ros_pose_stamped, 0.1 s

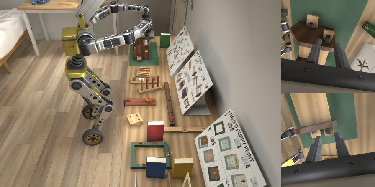R 534 40 174, 4 24 -97, 98 -18 0, 30. L 576 264 174, -2 -7 -100, 98 -19 0, 30. Base. Camera 154 -1630 1068, 15 75 -65, 98 -19 0
right_pose: {position: {x: 0.5339, y: 0.0395, z: 0.1738}, orientation: {x: -0.764, y: -0.634, z: -0.095, w: 0.079}}
right_gripper: {position: 0.0299}
left_pose: {position: {x: 0.5764, y: 0.2643, z: 0.1741}, orientation: {x: 0.770, y: 0.637, z: -0.029, w: 0.023}}
left_gripper: {position: 0.0299}
base: {forward: 0.0000, left: 0.0000, turn_left: 0.000}

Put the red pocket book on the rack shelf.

right_pose: {position: {x: 0.5339, y: 0.0395, z: 0.1858}, orientation: {x: -0.764, y: -0.634, z: -0.095, w: 0.079}}
left_pose: {position: {x: 0.5764, y: 0.2643, z: 0.1861}, orientation: {x: 0.770, y: 0.637, z: -0.029, w: 0.023}}
